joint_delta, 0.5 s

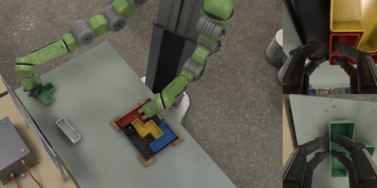R joints 30 42 33 13 146 106 -45, 590 -491 888, -1 0 -100, -95 32 1, 0, tips 18 -6 146, 18 7 146, -18 7 145, -18 -6 145. L joints -8 -20 50 83 139 151 -71, 410 67 890, -9 -33 -94, 91 -41 6, 11, tips 18 14 146, 18 -14 146, -18 -14 147, -18 14 146. Torso joints 742. Base. Camera 1211 336 2512, -47 -18 -86, -47 88 7

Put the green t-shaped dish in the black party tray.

R491466552546451599459501t500527482i500461471m500463473r500536473 L510459632447405599426501t500501501i500500500m500500500 T502 B500500500
